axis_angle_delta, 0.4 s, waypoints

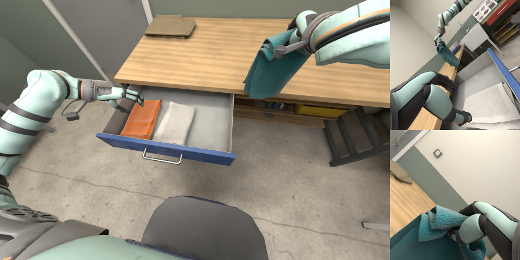R 642 -152 1015, 52 1 -85, 85 0 52, 7, tips 11 33 103, 17 52 105, 4 54 105. L 454 312 872, 15 -30 -94, -42 84 -34, 53, tips 13 -6 105, 18 -72 105, 4 -72 105. Base. Head 12 46. Camera 205 17 1232, 47 14 -87, 19 -98 -5

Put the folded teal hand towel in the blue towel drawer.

right position: -2.0 4.1 1.3; rotation: -0.03 1.00 0.02 1.8; gripper: 0.0; thumb: 0.7 3.3 -2.0; index: 0.0 -2.4 -1.2; middle: 0.1 -1.4 -0.6
left position: 0.0 0.0 0.0; gripper: 5.3; thumb: 0.0 0.0 0.0; index: 0.0 0.0 0.0; middle: 0.0 0.0 0.0
base: 0.0 0.0 0.0
